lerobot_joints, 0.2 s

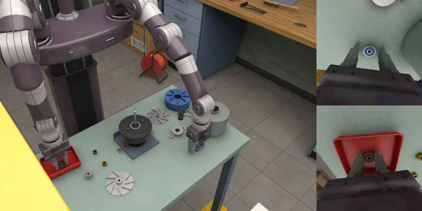R joints 22 56 51 82 -2 -8 -20, 311 -288 16, 0 1 -100, 0 100 1, 29. L joints -1 97 5 36 0 42 1, 577 179 16, 0 0 -100, -1 100 0, 51. Torso joints 878. Base. Camera 1041 -425 886, -57 49 -66, 64 77 2
{"right_j1.pos": 22.0, "right_j2.pos": 55.5, "right_j3.pos": 50.8, "right_j4.pos": 82.1, "right_j5.pos": -2.3, "right_j6.pos": -8.3, "right_j7.pos": -20.0, "right_grip.pos": 31, "left_j1.pos": -1.0, "left_j2.pos": 96.8, "left_j3.pos": 5.1, "left_j4.pos": 35.5, "left_j5.pos": 0.1, "left_j6.pos": 42.4, "left_j7.pos": 1.4, "left_grip.pos": 54, "t1.pos": 878.3, "forward.pos": 0.0, "left.pos": 0.0, "turn_left.pos": 0.0}

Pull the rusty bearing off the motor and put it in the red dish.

{"right_j1.pos": 22.0, "right_j2.pos": 55.5, "right_j3.pos": 50.8, "right_j4.pos": 82.1, "right_j5.pos": -2.2, "right_j6.pos": -8.2, "right_j7.pos": -20.1, "right_grip.pos": 46, "left_j1.pos": -0.9, "left_j2.pos": 97.0, "left_j3.pos": 4.9, "left_j4.pos": 35.3, "left_j5.pos": 0.0, "left_j6.pos": 42.6, "left_j7.pos": 1.3, "left_grip.pos": 12, "t1.pos": 878.2, "forward.pos": 0.1, "left.pos": 0.1, "turn_left.pos": 0.0}
